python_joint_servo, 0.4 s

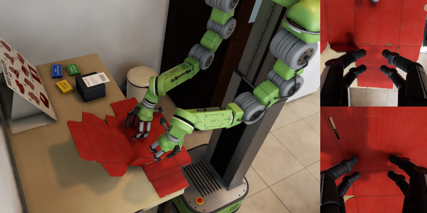R joints -21 -21 55 64 20 -92 -40, 516 -66 25, 37 0 -93, 1 100 1, 60, tips 18 -38 146, 18 39 146, -18 38 147, -18 -38 147. L joints 0 -17 63 61 62 -130 49, 494 138 97, 6 -24 -97, -100 2 -7, 30, tips 19 23 146, 18 -23 146, -18 -23 147, -18 22 147. Torso joints 788. Base. Camera 936 717 1062, -40 -59 -70, -87 47 11
right.servo_j([-0.366, -0.372, 0.954, 1.110, 0.342, -1.601, -0.706])
right.gripper.move(0.060)
right.move_thumb(0.018, -0.038, 0.146)
right.move_index(0.018, 0.039, 0.146)
right.move_middle(-0.018, 0.038, 0.147)
right.move_ring(-0.018, -0.038, 0.147)
left.servo_j([0.006, -0.297, 1.105, 1.066, 1.077, -2.272, 0.856])
left.gripper.move(0.030)
left.move_thumb(0.019, 0.023, 0.146)
left.move_index(0.018, -0.023, 0.146)
left.move_middle(-0.018, -0.023, 0.147)
left.move_ring(-0.018, 0.022, 0.147)
torso.move(0.788)
base.move(0.000, 0.000, 0.000)

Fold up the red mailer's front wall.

right.servo_j([-0.340, -0.234, 0.949, 0.940, 0.455, -1.753, -0.671])
right.gripper.move(0.072)
right.move_thumb(0.018, -0.038, 0.147)
right.move_index(0.018, 0.049, 0.148)
right.move_middle(-0.018, 0.037, 0.147)
right.move_ring(-0.018, -0.037, 0.147)
left.servo_j([-0.257, -0.760, 0.969, 1.627, 0.653, -1.805, 0.768])
left.move_thumb(0.019, 0.024, 0.147)
left.move_middle(-0.018, -0.024, 0.147)
left.move_ring(-0.018, 0.023, 0.147)
